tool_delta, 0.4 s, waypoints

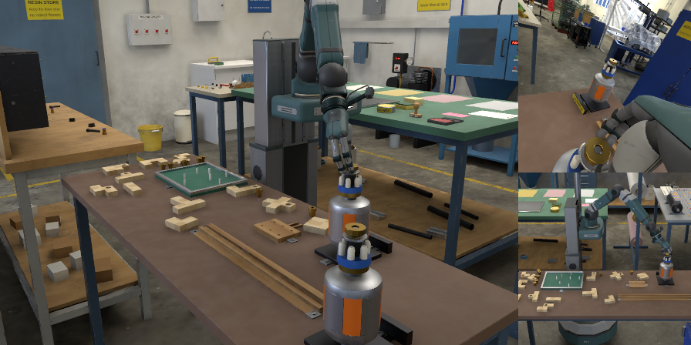R 212 329 1125, 28 95 -12, -38 0 -93, 30, tips 6 25 123, 22 71 126, 4 70 125. Base. Camera 569, -1 29 96, 100 2 0

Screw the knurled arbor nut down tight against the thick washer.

R498501500500500501520t508488501i499509500m500509500 B500500500
